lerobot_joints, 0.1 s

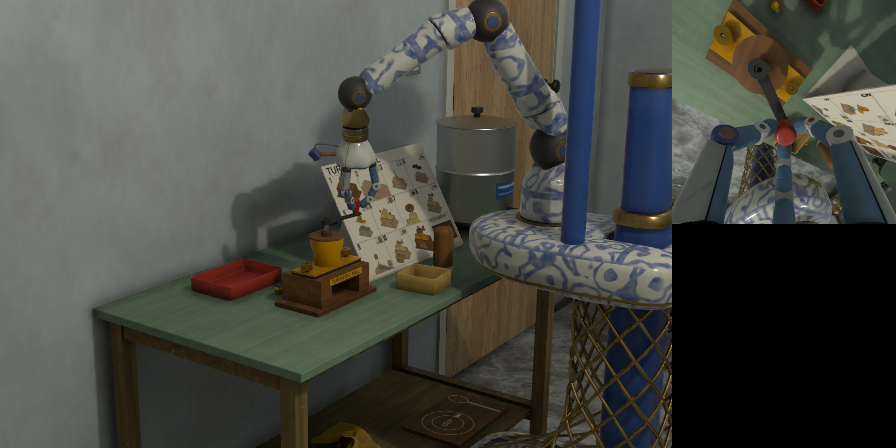R joints -52 26 -5 99 -6 57 133, 392 317 222, 7 -11 -99, 12 -98 12, 18, tips 0 -16 145, 16 9 146, -14 8 146. Torso joints 528. Base. Camera -855 2074 750, 57 -78 -26, -80 -60 0
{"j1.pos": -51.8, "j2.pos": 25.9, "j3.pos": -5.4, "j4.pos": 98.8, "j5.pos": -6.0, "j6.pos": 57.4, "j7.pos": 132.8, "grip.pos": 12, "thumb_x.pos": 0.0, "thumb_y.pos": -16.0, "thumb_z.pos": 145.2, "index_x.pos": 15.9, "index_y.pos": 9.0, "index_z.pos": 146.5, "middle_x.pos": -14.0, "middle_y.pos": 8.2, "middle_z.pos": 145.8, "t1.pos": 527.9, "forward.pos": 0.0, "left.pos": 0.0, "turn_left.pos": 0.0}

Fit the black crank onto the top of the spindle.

{"j1.pos": -51.8, "j2.pos": 26.3, "j3.pos": -5.4, "j4.pos": 98.9, "j5.pos": -6.0, "j6.pos": 56.9, "j7.pos": 132.9, "grip.pos": 2, "thumb_x.pos": 2.0, "thumb_y.pos": 5.1, "thumb_z.pos": 134.1, "index_x.pos": -17.0, "index_y.pos": -9.9, "index_z.pos": 119.5, "middle_x.pos": 14.8, "middle_y.pos": -4.7, "middle_z.pos": 125.0, "t1.pos": 528.0, "forward.pos": 0.0, "left.pos": 0.0, "turn_left.pos": 0.0}
